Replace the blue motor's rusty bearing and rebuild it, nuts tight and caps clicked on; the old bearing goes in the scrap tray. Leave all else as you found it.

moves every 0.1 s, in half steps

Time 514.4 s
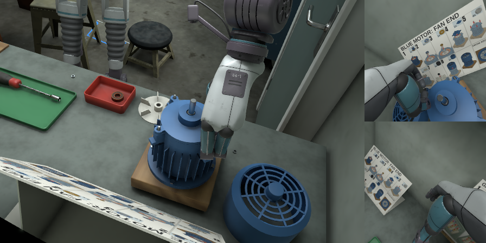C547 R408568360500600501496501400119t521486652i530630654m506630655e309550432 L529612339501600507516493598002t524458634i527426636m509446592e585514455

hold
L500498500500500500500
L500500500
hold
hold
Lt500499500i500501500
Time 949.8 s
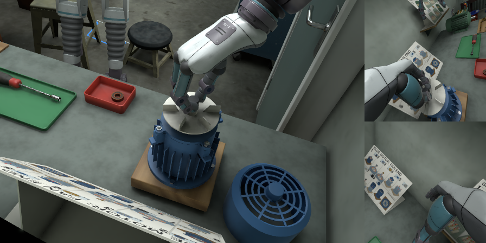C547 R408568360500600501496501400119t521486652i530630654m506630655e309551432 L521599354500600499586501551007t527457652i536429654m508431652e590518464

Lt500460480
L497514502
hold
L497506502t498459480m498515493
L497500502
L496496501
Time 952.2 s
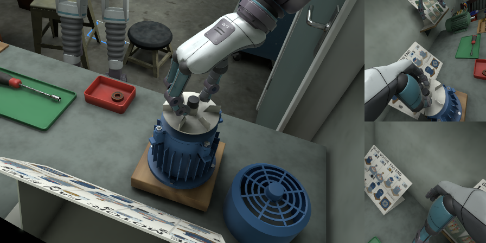C547 R408568360500600501496501400119t521486652i530630654m506630655e309550432 L520598354500600500586500551032t521468653i534416654m508416654e590517463

L502456499t500507500i500492500m501493500
L506444495500496500500
L516446491500494500500
L536470479500490500500e500490500
L556498465500488500500e496494495
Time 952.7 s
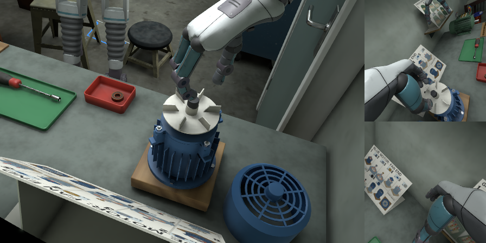C547 R408568360500600501496501400119t521486652i530630654m506630655e309550432 L524586352500600500583500555046t521475653i534408654m509409654e591514465

L569528455500484500500e495506489
L577550452500478500500e495512489
L578566454502476499500
L576564455499476498500
L574568456499476498500
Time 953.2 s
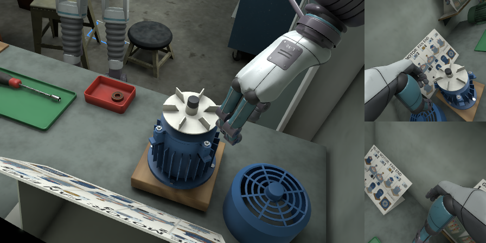C547 R408568360500600501496501400119t521486652i530630654m506630655e309550432 L544599339499600501571500570046t521475653i534408654m509409654e589518461

L573572457499476498500
L572570456499478498500e482526471
L570566457498482497500e481526470
L558552463496488498500e481524474
L541538475499492498500
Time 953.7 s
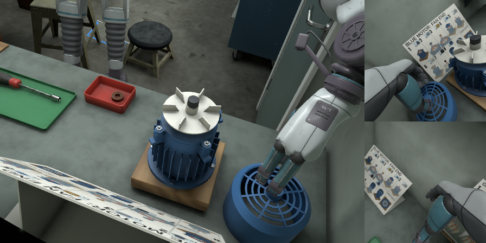C547 R408568360500600501496501400119t521486652i530630654m506630655e309551432 L562617328499600501558500581046t521475653i534408654m509409654e584526453

L524514485
L508508497499498498500
L501502502
hold
hold
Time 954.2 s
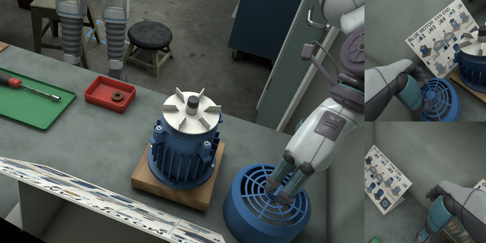C547 R408568360500600501496501400119t521486652i530630654m506630655e309550432 L566618326500600500556500583046t521475653i534408654m509409654e582527452

hold
hold
hold
L497514500
L497528500
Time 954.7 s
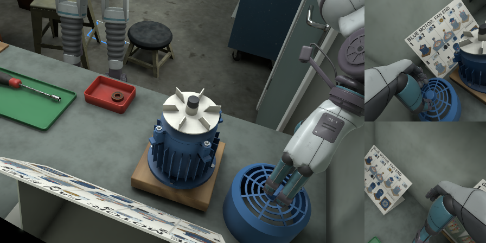C547 R408568360500600501496501400119t521486652i530630654m506630655e309550432 L565620326500600500556500583046t521475653i534408654m509409654e582528452

L497538500
L499536498
L498530501
L498520501
L500510500
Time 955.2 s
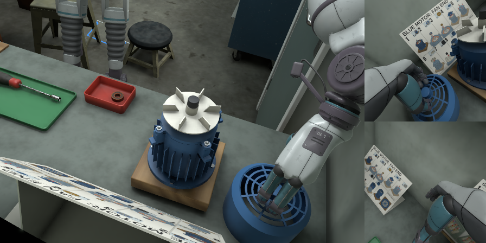C547 R408568360500600501496501400119t521486652i530630654m506630655e309550432 L565628326500600500556500583046t521475653i534408654m509409654e581532450

hold
L500500500
hold
Lt500497500i500501500m500502500
Lt500494500i500504500m500505500
hold
Lt500496500i500504500m500505500
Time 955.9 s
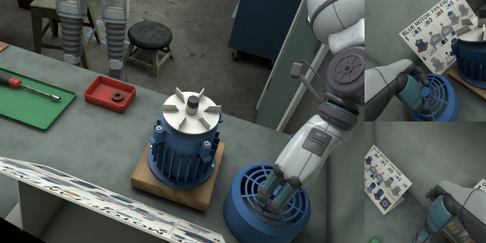C547 R408568360500600501496501400119t521486652i530630654m506630655e309550432 L565628326500600500556500583038t521470653i534412654m509413654e581533450

Lt500496500i500504500m500505500
Li500504500m500505500
Lt500496500i500504500m500505500
Lt500496500i500504500m500505500
Lt500496500i500504500m500505500
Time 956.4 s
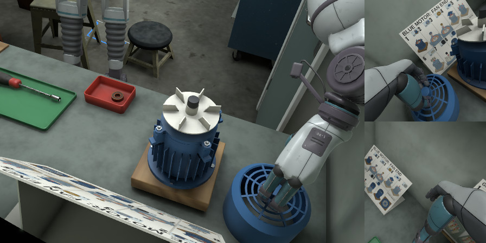C547 R408568360500600501496501400119t521486652i530630654m506630655e309550432 L565628326500600500556500583028t522466653i534417654m509419655e581533450

Lt500501500i500504500m500500499
Li500504500m500499499
Li500505500
Li500505500
Lt500492498i499502499m500503499
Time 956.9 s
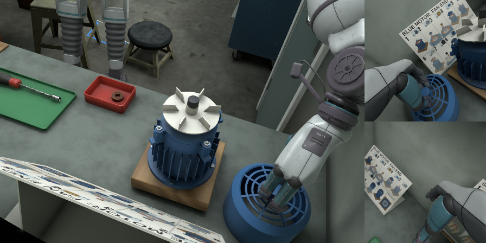C547 R408568360500600501496501400119t521486652i530630654m506630655e309550432 L565628326500600500556500583026t521468653i534423655m509419654e581533450

Lt502479494i498507497m499509497
Lt503467489i497513495m499514495
Li498514495
Lt503477493i498511496m500510496
hold
hold
Lt502478493m499510496
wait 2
L500484500
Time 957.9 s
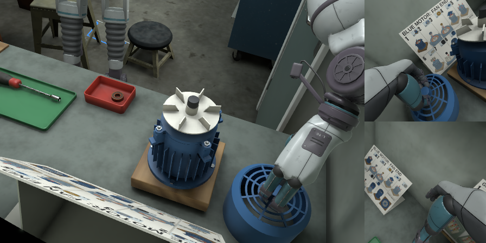C547 R408568360500600501496501400119t521486652i530630654m506630655e309550432 L565628326500600500556500583022t521464653i533423654m509420654e581533450

L500468500
L500444500500502500500t503476493m500511496e509468509
L498426504500504500500e511460509
L494406505500508500500t503473491i498514496m500513495e513458515
L490398507500510500500t503470489i498516495m499514494e513464515
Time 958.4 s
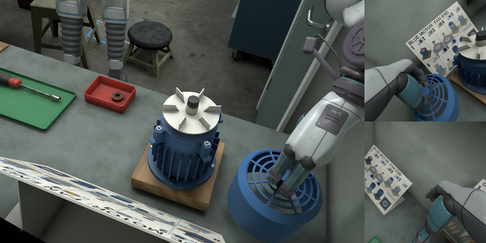C547 R408568360500600501496501400119t521486652i530630654m506630655e309550432 L564612327500600500559500581021t522463653i533422654m509420654e584525453

L484398509500512500500t503468488m499515493e511462515
L481398511501512502500e509462513
L475398513503514500500e507464513
L471402518503516500500e505468511
L465400520500516500500e507468513
